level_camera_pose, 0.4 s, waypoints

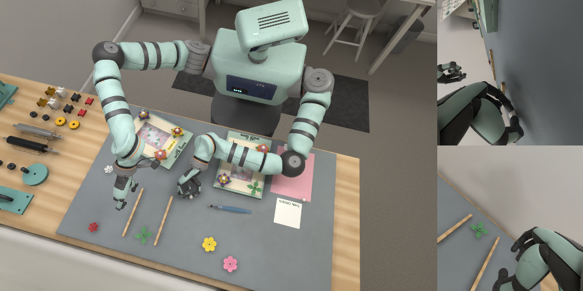R -251 808 237, 0 100 0, -40 0 -92, 21, tips 14 16 91, 14 63 91, 5 36 62. L -64 893 262, 22 61 -76, 96 -1 27, 4, tips 15 -26 91, 16 -47 92, 5 -38 53. Base. Camera 911, 3 88 47, 100 -4 0
R437702309500600500460500408021t500500500i500500500m500500500 L484723315522561424596499527004t500500500i500500500m500500500 B500500500

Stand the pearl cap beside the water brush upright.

R437702309500600500460500409021i499500500 L484723315522561424596499527002m500500501
